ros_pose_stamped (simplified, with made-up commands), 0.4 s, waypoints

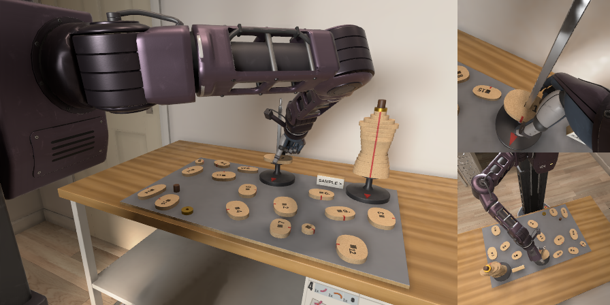R 598 -248 84, 3 38 -93, 100 -8 0, 48, tips 13 -2 104, 13 81 105, 5 37 62, -9 34 55, -19 33 49. Base. Camera -207 -421 360, 87 37 -31, 39 -92 -1
pose: {position: {x: 0.5978, y: -0.2484, z: 0.0837}, orientation: {x: -0.722, y: -0.664, z: -0.143, w: 0.130}}
gripper: {position: 0.0484}
thumb: {thumb_x: 0.0127, thumb_y: -0.0024, thumb_z: 0.1045}
index: {index_x: 0.0126, index_y: 0.0807, index_z: 0.1053}
middle: {middle_x: 0.0051, middle_y: 0.0367, middle_z: 0.0623}
ring: {ring_x: -0.0086, ring_y: 0.0337, ring_z: 0.0552}
little: {little_x: -0.0185, little_y: 0.0332, little_z: 0.0488}
base: {forward: 0.0000, left: 0.0000, turn_left: 0.000}

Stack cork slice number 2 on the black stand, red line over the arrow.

pose: {position: {x: 0.5732, y: -0.2861, z: 0.1140}, orientation: {x: -0.770, y: -0.609, z: -0.146, w: 0.122}}
gripper: {position: 0.0481}
thumb: {thumb_x: 0.0127, thumb_y: -0.0031, thumb_z: 0.1045}
index: {index_x: 0.0126, index_y: 0.0811, index_z: 0.1052}
middle: {middle_x: 0.0051, middle_y: 0.0370, middle_z: 0.0621}
ring: {ring_x: -0.0087, ring_y: 0.0335, ring_z: 0.0552}
little: {little_x: -0.0175, little_y: 0.0333, little_z: 0.0496}
base: {forward: 0.0001, left: 0.0000, turn_left: 0.000}
